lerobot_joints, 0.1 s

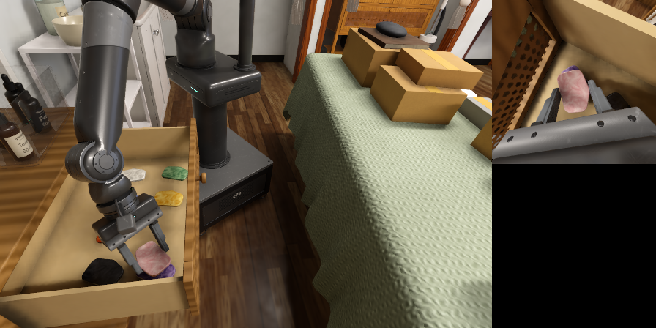R joints -42 65 5 70 29 34 101, 530 597 47, -8 42 -91, 98 18 0, 54. Camera 564 919 543, -50 -57 -65, -77 63 5
{"j1.pos": -42.3, "j2.pos": 65.4, "j3.pos": 5.5, "j4.pos": 69.9, "j5.pos": 28.8, "j6.pos": 34.0, "j7.pos": 100.8, "grip.pos": 49}

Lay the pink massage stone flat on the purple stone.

{"j1.pos": -41.5, "j2.pos": 68.4, "j3.pos": 6.9, "j4.pos": 63.8, "j5.pos": 25.7, "j6.pos": 40.5, "j7.pos": 94.7, "grip.pos": 40}
